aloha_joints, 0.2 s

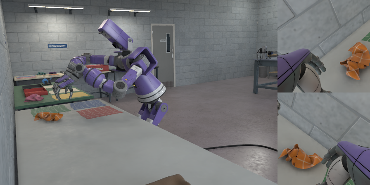R joints 129 49 -108 107 57 -53 67, 591 -154 971, 8 7 -99, 99 10 9, 51, tips 15 14 125, 21 80 125, 4 80 125, -13 80 121. L joints 81 26 -39 98 36 -85 32, 617 93 972, 7 -8 -99, -98 19 -9, 51, tips 15 -14 124, 21 -80 125, 4 -80 125, -13 -81 122. Torso joints 410. Base. Camera 909 1630 1257, -48 -86 -18, -87 49 -5
[1.412, 0.451, -0.678, 1.714, 0.620, -1.483, 0.557, 0.54, 0.015, -0.014, 0.124, 0.021, -0.080, 0.125, 0.004, -0.080, 0.125, -0.013, -0.081, 0.122, 2.260, 0.860, -1.888, 1.868, 1.004, -0.929, 1.169, 0.53, 0.015, 0.014, 0.125, 0.021, 0.080, 0.125, 0.004, 0.080, 0.125, -0.013, 0.080, 0.121, 0.410, 0.000, 0.000, 0.000]

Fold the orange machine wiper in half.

[1.413, 0.450, -0.679, 1.714, 0.620, -1.483, 0.558, 0.54, 0.015, -0.014, 0.124, 0.021, -0.080, 0.125, 0.004, -0.080, 0.125, -0.013, -0.080, 0.122, 2.260, 0.861, -1.888, 1.868, 1.004, -0.929, 1.168, 0.54, 0.015, 0.014, 0.125, 0.021, 0.080, 0.125, 0.004, 0.079, 0.125, -0.013, 0.080, 0.121, 0.410, 0.001, -0.006, 0.000]
